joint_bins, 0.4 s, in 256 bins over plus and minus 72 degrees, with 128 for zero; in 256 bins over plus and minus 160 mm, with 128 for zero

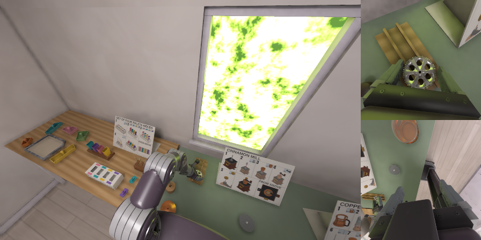R joints 62 19 8 132 0 29 5, 182 -413 1217, -6 12 -99, -92 -38 1, 94. L joints -1 76 46 43 121 27 21, 532 91 895, 44 -39 -81, -67 -74 0, 86. Torso joints 980. Base. Camera 21 30 1866, 71 28 -65, 37 -93 0

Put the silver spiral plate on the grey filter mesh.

128 128 128 128 128 128 128 255 128 122 131 131 129 128 127 222 128 128 128 128
